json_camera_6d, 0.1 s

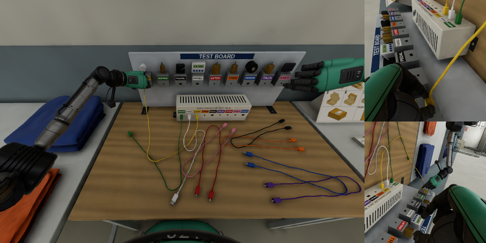R 354 -122 418, -27 -25 93, -93 30 -19, 12, tips 15 28 124, 16 66 126, 6 44 74, -10 40 66, -22 39 60. L -190 -180 664, 1 -16 99, -100 -1 1, 2, tips 15 -35 124, 16 -60 125, 7 -45 63, -10 -43 56, -22 -42 51. Base. Head 0 43. Camera 566, 0 -69 -73
{"right": {"position": [0.354, -0.122, 0.418], "rotation": [0.232, 0.920, 0.315, -0.933, 0.302, -0.194], "gripper": 0.012, "thumb": [0.015, 0.028, 0.124], "index": [0.016, 0.066, 0.126], "middle": [0.006, 0.044, 0.074], "ring": [-0.010, 0.040, 0.066], "little": [-0.022, 0.039, 0.060]}, "left": {"position": [-0.190, -0.180, 0.664], "rotation": [-0.009, 0.987, 0.163, -1.000, -0.011, 0.010], "gripper": 0.002, "thumb": [0.015, -0.035, 0.124], "index": [0.016, -0.060, 0.125], "middle": [0.007, -0.045, 0.063], "ring": [-0.010, -0.043, 0.056], "little": [-0.022, -0.042, 0.051]}, "base": [0.000, 0.000, 0.000], "head": [0.000, 0.752]}

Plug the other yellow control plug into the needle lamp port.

{"right": {"position": [0.354, -0.123, 0.420], "rotation": [0.232, 0.921, 0.314, -0.933, 0.302, -0.194], "gripper": 0.011, "thumb": [0.016, 0.028, 0.125], "index": [0.015, 0.066, 0.126], "middle": [0.006, 0.044, 0.074], "ring": [-0.010, 0.040, 0.066], "little": [-0.022, 0.040, 0.059]}, "left": {"position": [-0.191, -0.182, 0.669], "rotation": [-0.017, 0.986, 0.163, -1.000, -0.018, 0.007], "gripper": 0.000, "thumb": [0.020, -0.068, 0.108], "index": [0.023, -0.027, 0.107], "middle": [0.007, -0.045, 0.063], "ring": [-0.010, -0.043, 0.056], "little": [-0.021, -0.042, 0.051]}, "base": [0.000, 0.000, 0.000], "head": [0.000, 0.752]}
